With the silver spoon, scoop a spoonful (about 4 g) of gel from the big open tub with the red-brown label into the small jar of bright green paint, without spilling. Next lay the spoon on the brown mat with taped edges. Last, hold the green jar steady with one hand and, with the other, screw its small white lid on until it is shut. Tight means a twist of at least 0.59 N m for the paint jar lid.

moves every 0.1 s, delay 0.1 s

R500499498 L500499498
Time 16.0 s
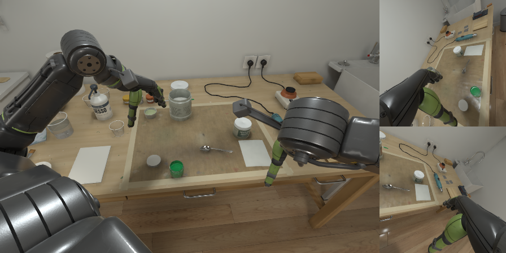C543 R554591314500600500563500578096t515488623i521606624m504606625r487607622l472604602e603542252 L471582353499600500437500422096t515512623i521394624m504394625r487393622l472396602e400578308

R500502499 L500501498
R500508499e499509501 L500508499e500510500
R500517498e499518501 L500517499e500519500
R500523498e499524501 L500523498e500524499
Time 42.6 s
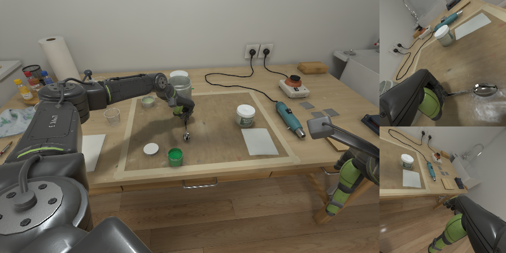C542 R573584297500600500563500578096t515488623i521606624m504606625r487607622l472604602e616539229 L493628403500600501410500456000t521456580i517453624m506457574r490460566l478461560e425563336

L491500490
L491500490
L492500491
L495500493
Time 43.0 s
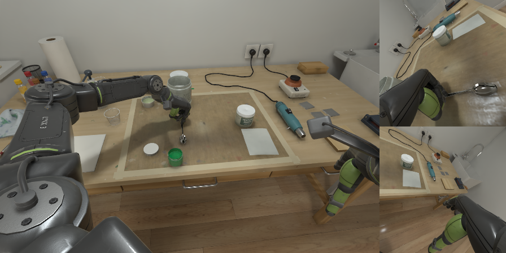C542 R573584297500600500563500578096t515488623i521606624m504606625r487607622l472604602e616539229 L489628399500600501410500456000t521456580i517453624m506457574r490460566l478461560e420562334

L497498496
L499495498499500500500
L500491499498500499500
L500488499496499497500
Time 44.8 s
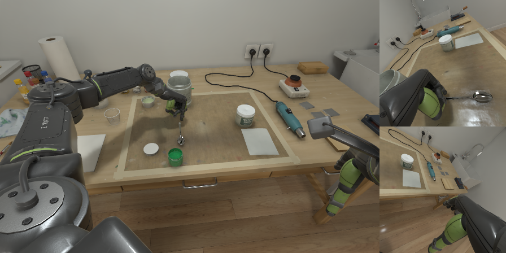C542 R573584297500600500563500578096t515488623i521606624m504606625r487607622l472604602e616539229 L488621397511597478411500454000t520456592i516441627m506457574r490460566l478461560e423562336

Lt496551523l501500500
Lt498534506
Lt499517498i500490497
Lt499507498
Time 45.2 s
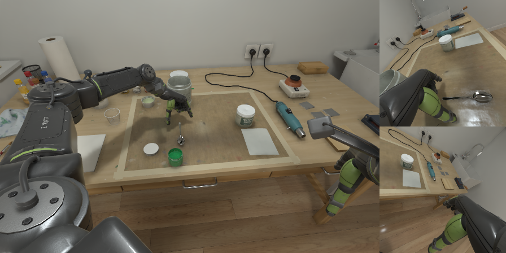C542 R573584297500600500563500578096t515488623i521606624m504606625r487607622l472604602e616539229 L488621397511597478411500454065t516507624i515398625m506457574r490460566l478461560e423562336

Lt499505499
Li500497499
Lt500488501i500507501
L500499499500501500500t500483500i500512501
L500500499500503500500t500485497i500513499
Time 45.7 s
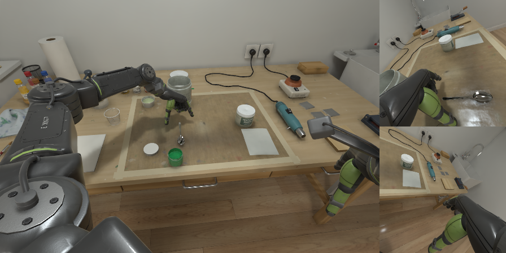C542 R573584297500600500563500578096t515488623i521606624m504606625r487607622l472604602e616539229 L488621397511597478411500454061t515505624i515401625m506457574r490460566l478461560e424562336

L501500498501505500500t500490492i500511492
L501501498501506500500t501489484i501513482
L500501498501506500500t501490486i501511485
L500501497500506500500t501489491i501510491
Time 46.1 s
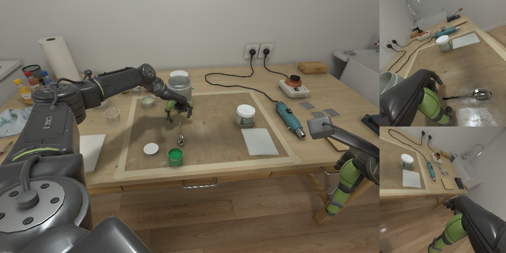C542 R573584297500600500563500578096t515488623i521606624m504606625r487607622l472604602e616539229 L489622397509597479408500461033t516487612i516421612m506457574r490460566l478461560e426563337

L500501498500507500500t501490497i501510498
L501502498501507500500t501488499i501511500
L501502498501507500500t500499499i500501499m500500499r500500499l500500499
L500502498501507501500t500501500i501504500m501500500r500500501l501500500
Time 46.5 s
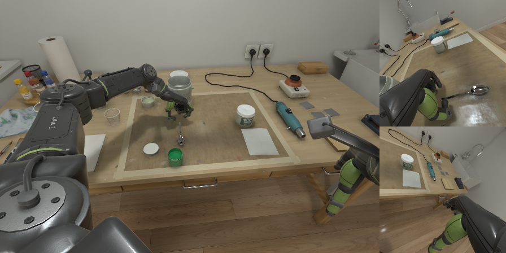C542 R573584297500600500563500578096t515488623i521606624m504606625r487607622l472604602e616539229 L489624397507597479404501471014t517474607i517433608m506457574r490460566l478461560e429565338

L500501498501507501500t500502500i500502499m500499500r500500501
L500501498501507500500t500502500i501505500m500500498r500500499l500499499
L501501497500507500500t500496500i500501500m499500500r500499500l500499500
L501502498500506500500m500500501r500499500e511499505
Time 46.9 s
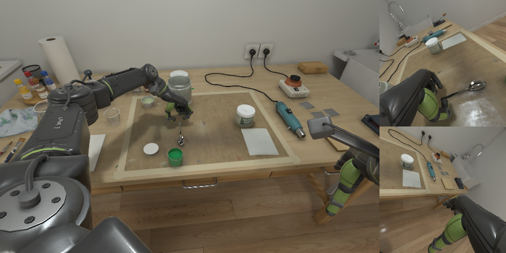C542 R573584297500600500563500578096t515488623i521606624m504606625r487607622l472604602e616539229 L488625397504598479402500481016t517477606i518435607m506456573r490460565l479461559e432566339

L500501498501506500500r500500501l500500501
L500500498501506501500t500500499i500502500l500501500
L500500498500504501500t500500499m500500498r500500498l500500498
L500500499500503500500t500499500i500501500m500501500r500500499l501500500
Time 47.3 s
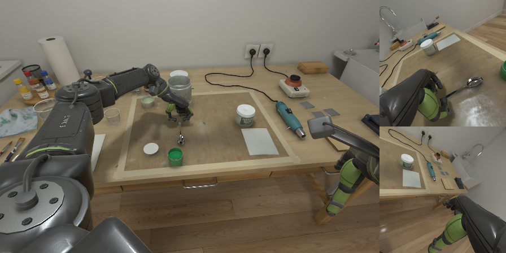C542 R573584297500600500563500578096t515488623i521606624m504606625r487607622l472604602e616539229 L488626396502598479401500489012t517473606i518435607m506456574r490460566l478461560e434565340

Lt500497500i500501500m500500498r500500498l501500499
Lt501499500i500499500m500500501r500500501l500500501
hold
Ll500500501
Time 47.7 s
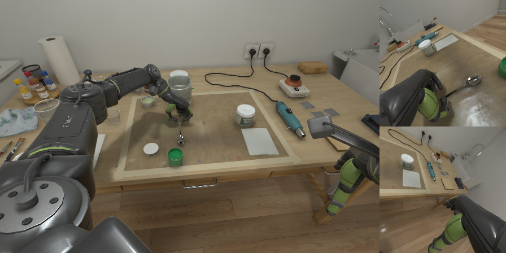C542 R573584297500600500563500578096t515488623i521606624m504606625r487607622l472604602e616539229 L488626396502598479400500492010t518471606i518436607m506457574r490460566l478461559e436566340

L500499498i500499500
L500502498
L500506498
L501510498
L501513498501499500500
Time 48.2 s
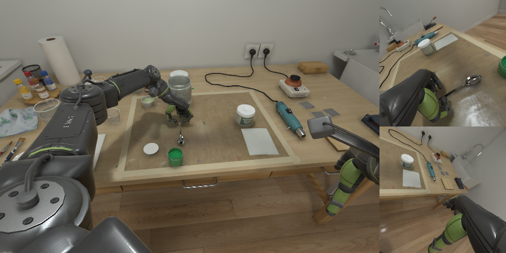C542 R573584297500600500563500578096t515488623i521606624m504606625r487607622l472604602e616539229 L488629396502598479400500492010t518471606i518435608m506457574r490460566l478461560e436567340

L500512498
L500508498
L501505498
L500503498
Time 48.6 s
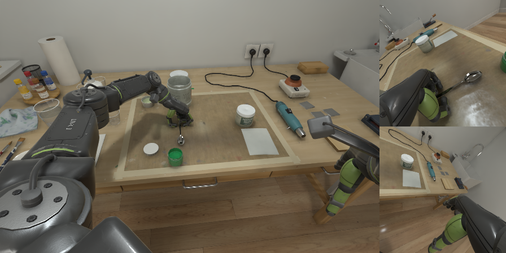C542 R573584297500600500563500578096t515488623i521606624m504606625r487607622l472604602e616539229 L489633396502598480400500491010t518471606i518435607m506457574r490460566l478461560e437569340

Lt499500501
Li499499501
hold
Lt499501502i499499502
Lt499496501i500504501
Lt500496501
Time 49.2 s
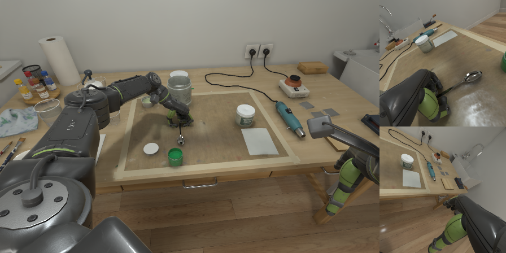C542 R573584298500600500563500578096t515488623i521606624m504606625r487607622l472604602e616539229 L489633396502598480400501491009t518470606i518436607m506457574r490460566l478461560e437569340

Li500504501
Lt500498501i500504501
Li501504501
Lt499499501i500504501
